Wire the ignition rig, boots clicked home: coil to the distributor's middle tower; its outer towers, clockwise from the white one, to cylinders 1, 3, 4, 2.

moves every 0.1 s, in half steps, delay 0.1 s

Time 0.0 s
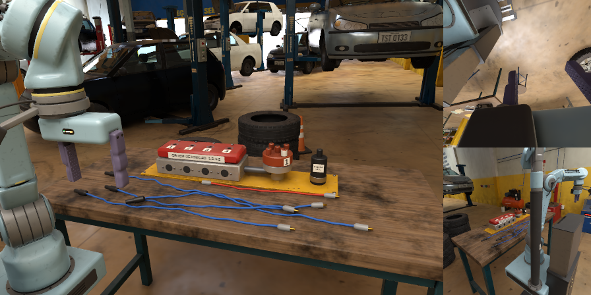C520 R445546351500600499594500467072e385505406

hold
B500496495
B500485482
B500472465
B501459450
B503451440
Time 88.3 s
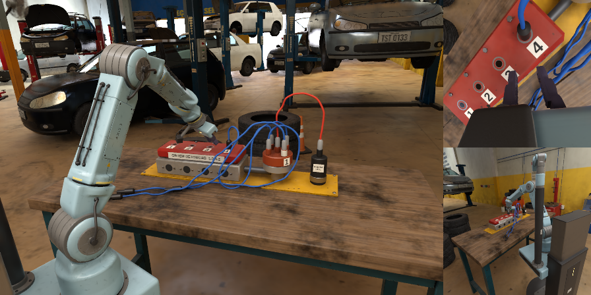C520 R485592529540585534558505419030e441514442

R409488467485510532503
R407492468486510533500
R407494468486510533503
R408498470486510533500
R408502470486512533500
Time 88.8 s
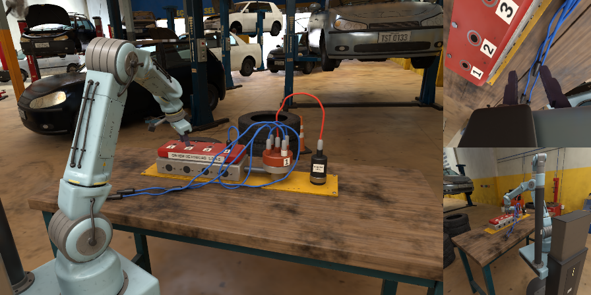C520 R460589521515597520547511412034e436510436

R410504469485512532500
R407508468485510532503
R407512468486510533500e499498496
R409518471486510533500e504500499
R411526470486512533500e505502504
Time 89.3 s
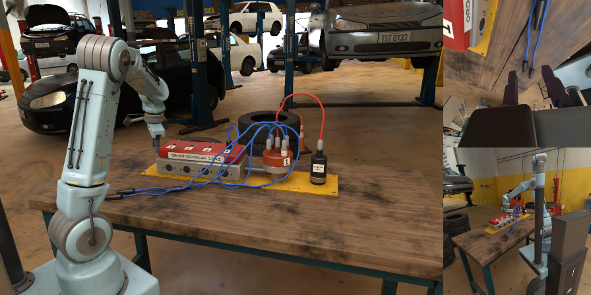C520 R432591512484598507532512406037e433509434

R412532472488512532500
R419540472488510532500
R423550474486510533500
R431562479486512533500
R442570481485512532500
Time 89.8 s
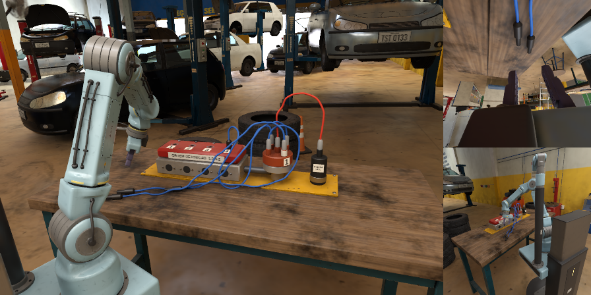C520 R411600505458591499521509403037e436510437

R460576486486510533500
R476572492488510532500
R489560495489510527500
R496544498492508520500
R499522498496504512500
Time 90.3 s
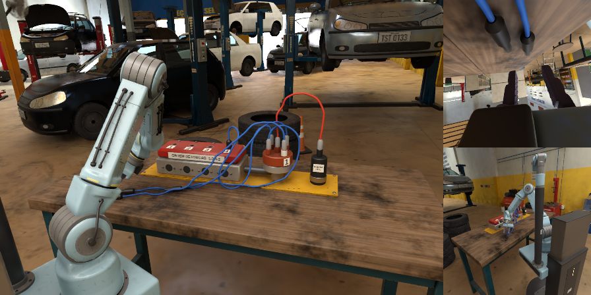C520 R401620502432573495509501400037e454524453

hold
hold
R500502500
R500506500499500498495
R500524493e515514512
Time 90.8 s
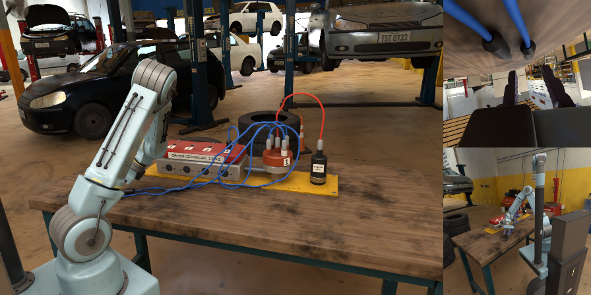C520 R401622502429570495507500400037e455526453

R501542487500500500494
R503542491
R501532494
R501516497
hold
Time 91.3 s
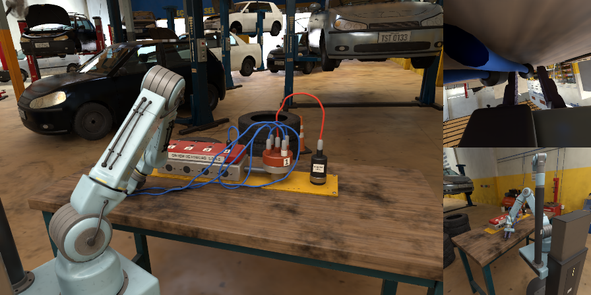C520 R401631500429570495508500400031e460531457

R498502501500500500469
hold
hold
hold
hold
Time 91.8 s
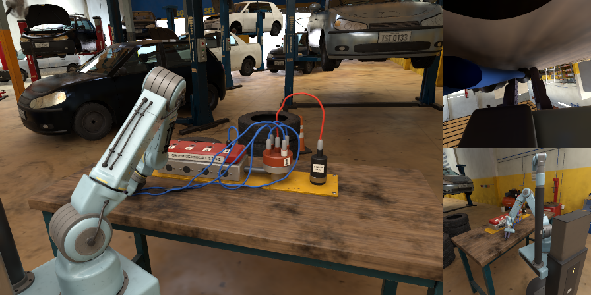C520 R401632500429571495507500400019e460531458

hold
hold
hold
R501486502503496491500
R502472503507492481500
R507456510511490473500
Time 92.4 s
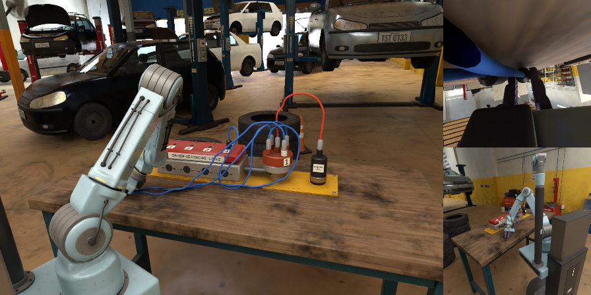C520 R401629500433574495510501400019e458529457

R513446520512490468500
R520438530513488465500
R525438538515488464500
R531442544514488467500
R534444547514488467500
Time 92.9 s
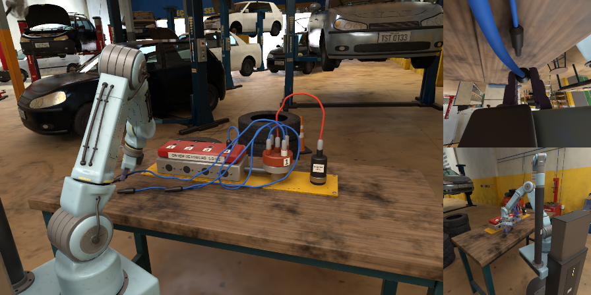C520 R407612509462592500523509403019e435514446

R537448552516488466500
R536450555516488466500
R538454554515490464500
R539458556515490464500
R541460559516488466500
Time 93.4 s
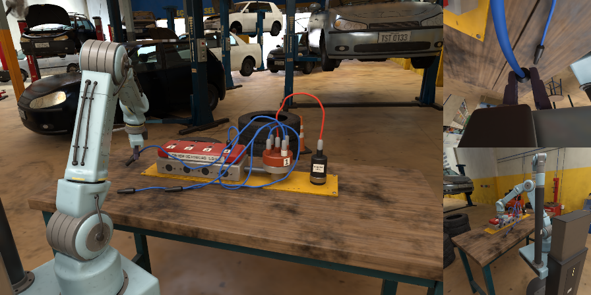C520 R417599522490599509536512407019e428511445

R543464558514488467500
R544466559514488467500
R544470559516488466500
R548474562515488464500
R548478562515490464500e496514527
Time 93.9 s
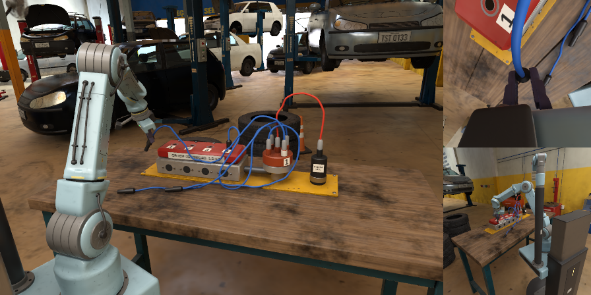C520 R430589540523594524551509415019e424513450

R549484563516490466500
R550492561514488467500
R546502556514488467500
R542512549514488467500
R533516536512490471500
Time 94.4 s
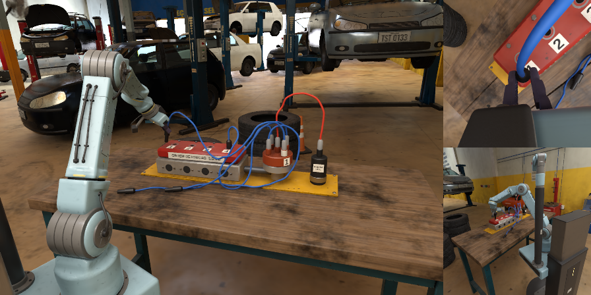C520 R443586554546580538561503421019e423517457

R522518522511492476500
R511514509
hold
R502502499500500500500
hold
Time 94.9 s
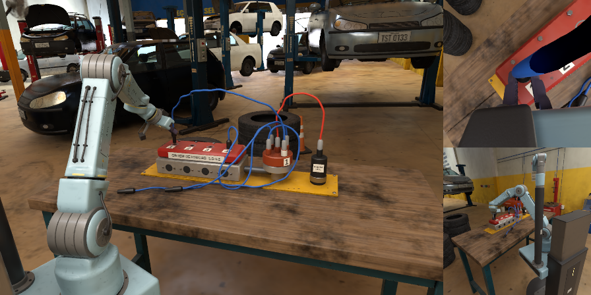C520 R447589559555571545565499424019e420519461

hold
R500502500
R500504500502500499500
R500506500
R499506498
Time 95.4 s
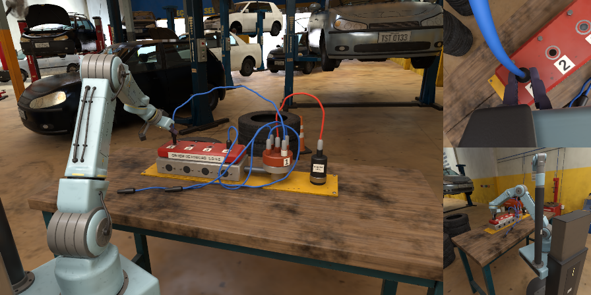C520 R447590558555570545565499424019e420519461

R500506500
R500508500
R500508500
R500506500
R502506499
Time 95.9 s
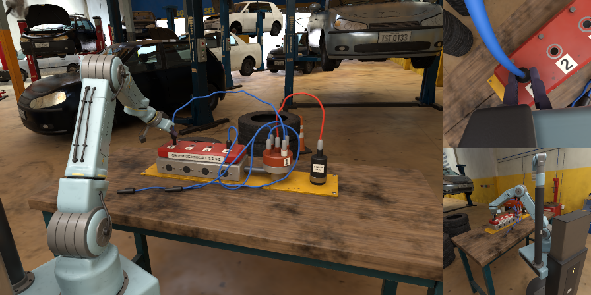C520 R447592559555570546565499424019e420520462

hold
hold
R501502497
R502510499
R502518499
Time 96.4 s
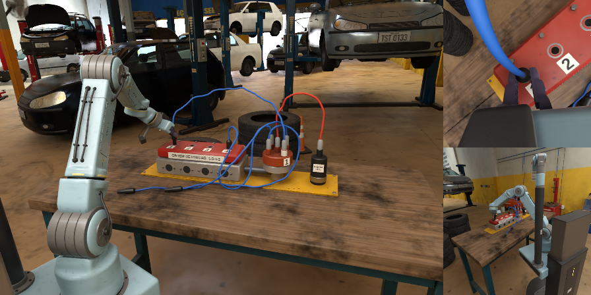C520 R447593559555570546565499424019e420520462

R502522499
R502526499
R502526499
R502530499
R502536499
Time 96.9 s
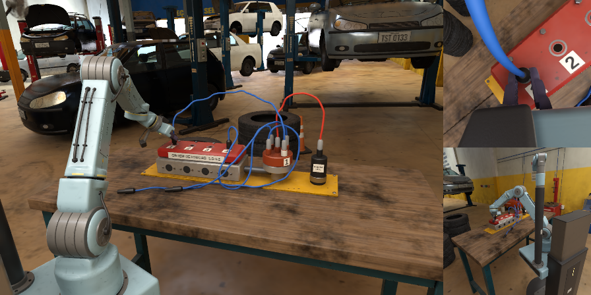C520 R446597559555569546565499424019e419521464

R503532498
R503528498
hold
R503520498
R503512498
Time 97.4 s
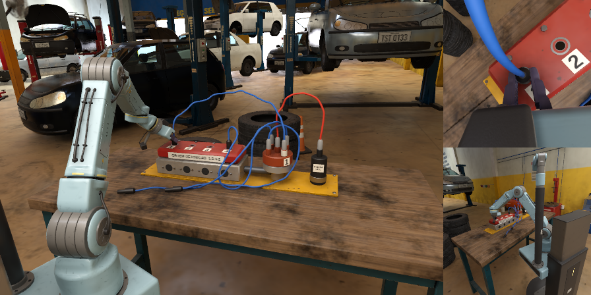C520 R446598559555569547565499424019e419522465

R503506498
R503500498
hold
R502498499
hold
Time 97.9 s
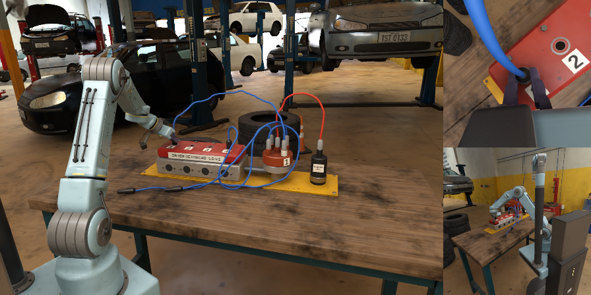C520 R447598559555570546565499424019e419522465

hold
R502498499499500498510
R502498499499500498505
hold
hold
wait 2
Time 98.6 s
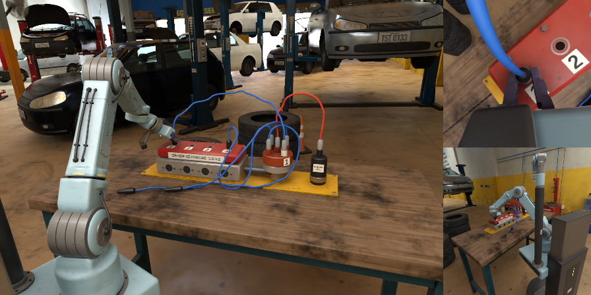C520 R447598559555570546565498424024e419522465

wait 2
R500500500
R497500502500500500503
R496498501
R493498497
R486492490
R479488483501502502500
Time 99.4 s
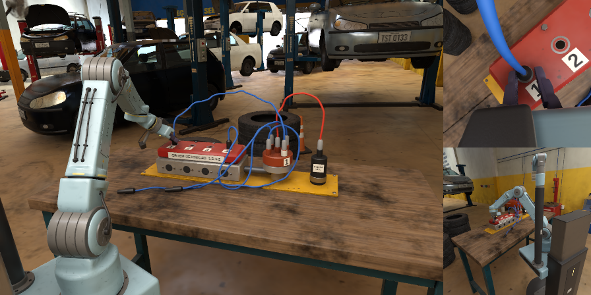C520 R445597558555570546565498424027e418521464

R479488483497504509500
R486490486492506517503
R493490478492510524500
R493492468491512530500
R498494461488512532500
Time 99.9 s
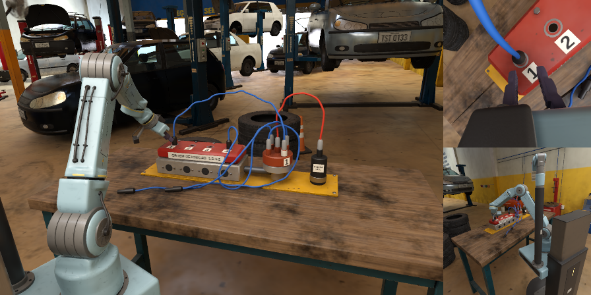C520 R441594552545581538559505419030e422518459

R503498457488512532504
R506500455488512532500
R509504456488512532500
R512508456489512534500
R513510455489512534504
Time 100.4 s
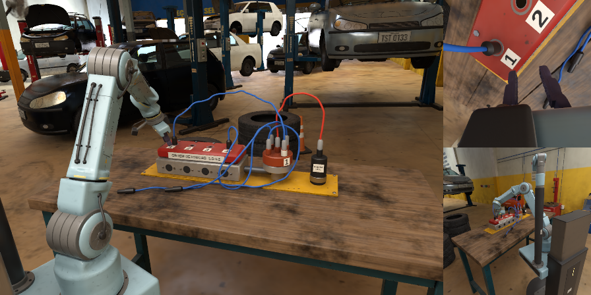C520 R442595541524594525547512413034e428516453

R515512457488512532500
R517512457488512532500
R518514459489512534500
R517516460489512534503
R517520460488512532500
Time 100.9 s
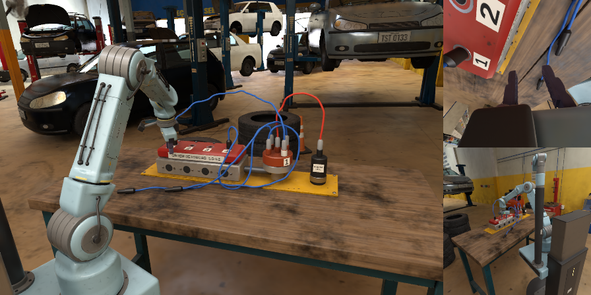C520 R447598529495599514532515407040e438515448

R518522462488512532500
R517522465488512532500e552516492
R516524466489512534500
R517528467489512534500
R515530468488512532500
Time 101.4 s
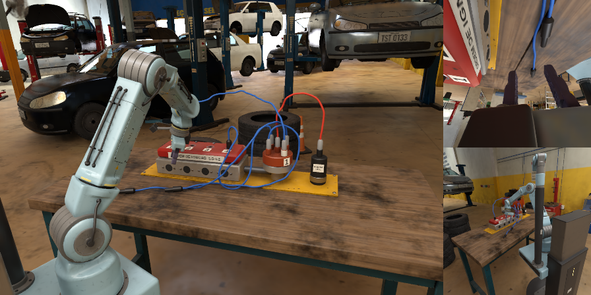C520 R451606518463593506515512402041e454520445

R513534472488512532500
R513538477489512534500
R511538483489512534500
R507534488489512531500
R503528493490510525500
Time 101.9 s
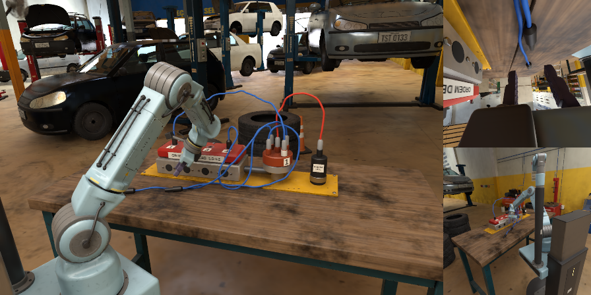C520 R454615512437577502501504400041e468530446

R503520498492508520500
R502510499496504512500
R500504500
hold
hold
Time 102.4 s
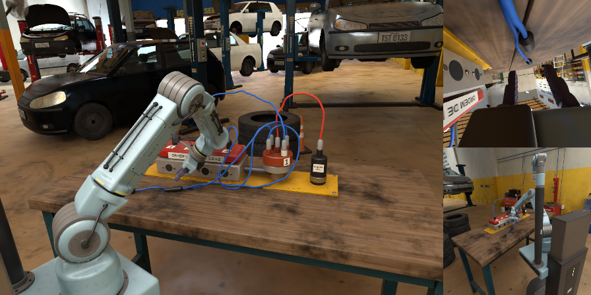C520 R455618512429571502497500400041e473534447

R500522493500502500496
R498544487500502500494
R499544491
R499532496
R501516490
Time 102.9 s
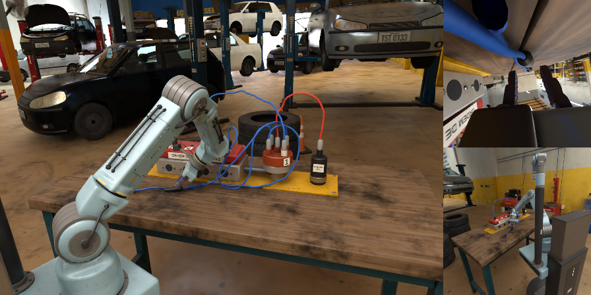C520 R454626510429571503496500400035e475536448

R503506483499500498496
R504500481
R502500482500500500500
R503506486
R503510491
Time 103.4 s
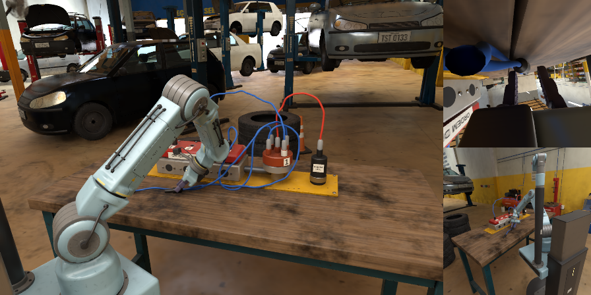C520 R455628505429571503496500400031e476536446

R501516494
R499518498
R500512500
R500508500500500500469
hold
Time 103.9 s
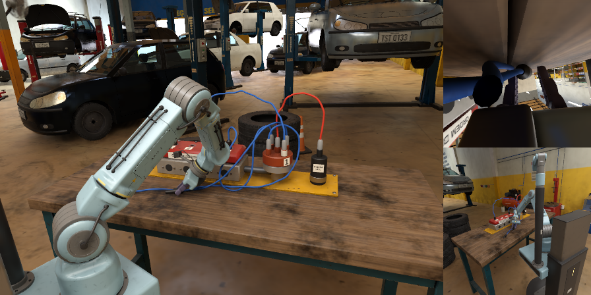C520 R455630505429571503496500400031e477537446

hold
hold
hold
hold
hold
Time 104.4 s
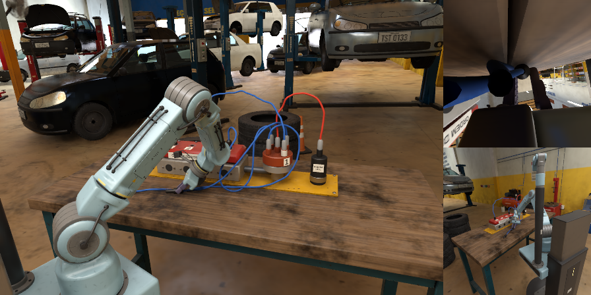C520 R455630505429570503496500400019e477537446

hold
R498498501502496489500
R499486503506492479500
R500470507510490475500
R505456511510490472500
R507448514510488467500
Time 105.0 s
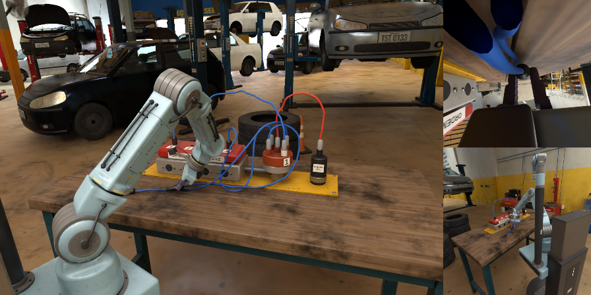C520 R456624506442582503504506400019e468529445

R508444519511488466500
R510444522512488468500
R511444524512488468500e451466484
R512446526511488469500
R513446527511488469500
